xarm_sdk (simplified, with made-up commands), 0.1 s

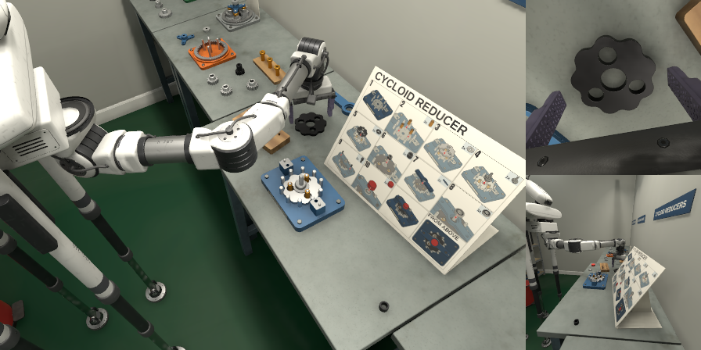R 851 12 44, 0 0 -100, -97 26 0, 110. Base. Camera 411 -754 846, 21 60 -77, 90 -42 -9
arm.set_servo_cartesian([851.2, 12.1, 43.7, -179.8, 0.3, -105.0])
arm.set_gripper_position(847)
base.move(0.0, 0.0, 0.0)

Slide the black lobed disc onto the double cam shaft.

arm.set_servo_cartesian([852.0, 11.5, 26.7, -179.8, 0.3, -104.9])
base.move(-0.1, -0.3, 0.0)
